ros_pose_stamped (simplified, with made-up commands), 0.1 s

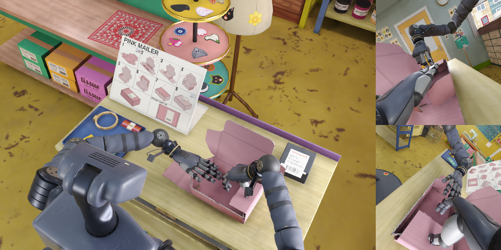R 522 -148 942, 1 -12 -99, -4 99 -12, 56, tips 15 11 124, 24 82 126, 6 83 125, -10 40 66, -22 39 60. L 499 13 882, -16 -52 -84, -15 85 -50, 28, tips 55 -104 74, 27 -141 100, 4 -153 102, -18 -145 97, -40 -123 85. Base. Camera -199 -405 2190, 54 35 -76, 56 -83 1
right_pose: {position: {x: 0.5215, y: -0.1480, z: 0.9419}, orientation: {x: -0.019, y: 0.998, z: -0.062, w: 0.004}}
right_gripper: {position: 0.0560}
right_thumb: {thumb_x: 0.0146, thumb_y: 0.0113, thumb_z: 0.1244}
right_index: {index_x: 0.0239, index_y: 0.0820, index_z: 0.1255}
right_middle: {middle_x: 0.0061, middle_y: 0.0827, middle_z: 0.1250}
right_ring: {ring_x: -0.0096, ring_y: 0.0402, ring_z: 0.0657}
right_little: {little_x: -0.0217, little_y: 0.0387, little_z: 0.0599}
left_pose: {position: {x: 0.4989, y: 0.0132, z: 0.8815}, orientation: {x: 0.054, y: -0.957, z: 0.266, w: 0.097}}
left_gripper: {position: 0.0281}
left_thumb: {thumb_x: 0.0552, thumb_y: -0.1041, thumb_z: 0.0744}
left_index: {index_x: 0.0268, index_y: -0.1411, index_z: 0.1000}
left_middle: {middle_x: 0.0041, middle_y: -0.1533, middle_z: 0.1022}
left_ring: {ring_x: -0.0176, ring_y: -0.1451, ring_z: 0.0974}
left_little: {little_x: -0.0401, little_y: -0.1232, little_z: 0.0847}
base: {forward: 0.0000, left: 0.0000, turn_left: 0.000}

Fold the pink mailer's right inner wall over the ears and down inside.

right_pose: {position: {x: 0.5216, y: -0.1490, z: 0.9362}, orientation: {x: -0.019, y: 0.998, z: -0.057, w: 0.001}}
right_gripper: {position: 0.0525}
right_thumb: {thumb_x: 0.0167, thumb_y: 0.0153, thumb_z: 0.1244}
right_index: {index_x: 0.0238, index_y: 0.0816, index_z: 0.1255}
right_middle: {middle_x: 0.0061, middle_y: 0.0820, middle_z: 0.1253}
right_ring: {ring_x: -0.0096, ring_y: 0.0402, ring_z: 0.0656}
right_little: {little_x: -0.0216, little_y: 0.0387, little_z: 0.0599}
left_pose: {position: {x: 0.5061, y: 0.0111, z: 0.8668}, orientation: {x: 0.043, y: -0.958, z: 0.265, w: 0.100}}
left_thumb: {thumb_x: 0.0548, thumb_y: -0.1041, thumb_z: 0.0744}
left_index: {index_x: 0.0265, index_y: -0.1439, index_z: 0.0959}
left_middle: {middle_x: 0.0043, middle_y: -0.1528, middle_z: 0.1024}
left_ring: {ring_x: -0.0179, ring_y: -0.1447, ring_z: 0.0973}
left_little: {little_x: -0.0394, little_y: -0.1231, little_z: 0.0849}
